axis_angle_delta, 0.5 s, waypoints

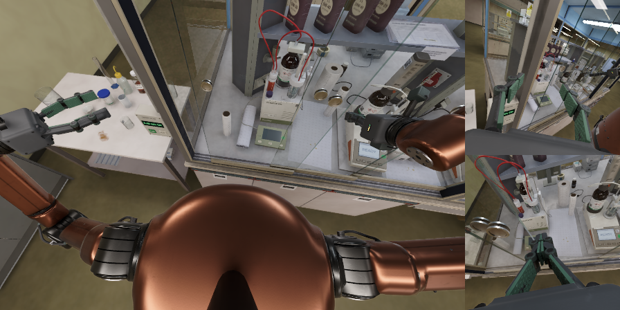R 430 -349 1467, 76 2 -65, 2 -100 0, 0. L 359 400 1544, 71 -69 -15, -69 -72 8, 86. Camera 45 4 1907, 45 3 -89, 6 -100 0

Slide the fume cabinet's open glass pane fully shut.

right position: 0.7 6.1 0.0; rotation: 0.32 -0.89 0.33 0.3; gripper: 0.0
left position: 3.6 -1.4 -14.3; rotation: 0.45 0.34 0.83 10.0; gripper: 2.3
